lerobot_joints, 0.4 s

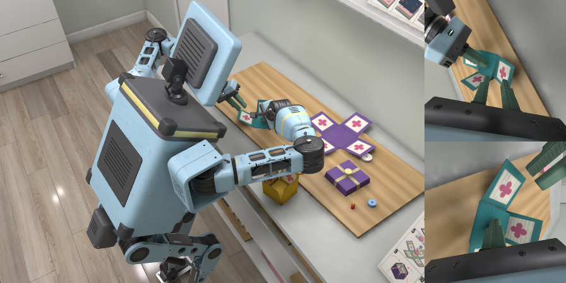R joints 125 27 -102 101 -84 39 -101, 524 36 38, 11 64 -76, 12 75 65, 0. L joints 133 52 -99 136 65 -57 134, 462 109 95, 45 -43 -79, -51 61 -61, 24. Torso joints 319. Base. Camera -311 -1058 1267, 34 63 -70, 84 -54 -8
{"right_j1.pos": 124.6, "right_j2.pos": 27.0, "right_j3.pos": -101.5, "right_j4.pos": 100.8, "right_j5.pos": -83.5, "right_j6.pos": 39.3, "right_j7.pos": -100.9, "right_grip.pos": 0, "left_j1.pos": 132.5, "left_j2.pos": 52.4, "left_j3.pos": -99.1, "left_j4.pos": 136.0, "left_j5.pos": 65.4, "left_j6.pos": -56.9, "left_j7.pos": 133.7, "left_grip.pos": 22, "t1.pos": 318.6, "forward.pos": 0.0, "left.pos": 0.0, "turn_left.pos": 0.0}

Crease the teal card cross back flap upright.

{"right_j1.pos": 124.5, "right_j2.pos": 27.0, "right_j3.pos": -101.5, "right_j4.pos": 100.7, "right_j5.pos": -83.5, "right_j6.pos": 39.3, "right_j7.pos": -101.0, "right_grip.pos": 0, "left_j1.pos": 137.2, "left_j2.pos": 55.3, "left_j3.pos": -102.8, "left_j4.pos": 131.4, "left_j5.pos": 70.3, "left_j6.pos": -47.4, "left_j7.pos": 91.1, "left_grip.pos": 26, "t1.pos": 318.9, "forward.pos": 0.1, "left.pos": 0.1, "turn_left.pos": 0.0}
